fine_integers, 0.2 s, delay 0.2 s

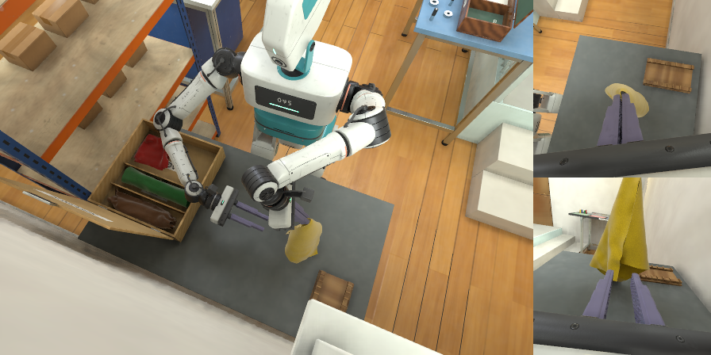R 490 49 943, 4 98 -18, 100 -4 0, 30. L 491 176 1146, -12 42 -90, 96 29 1, 2. Base. Camera 752 183 1983, -37 -16 -91, -35 94 -2
48982,4884,94285,-13693,-13184,-11447,2993,49105,17618,114576,-16367,-22207,-3858,192,0,0,0

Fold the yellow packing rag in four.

48045,5265,93621,-13693,-13183,-11459,2993,49053,17639,115346,-19094,-19800,-4538,0,0,-8,-3
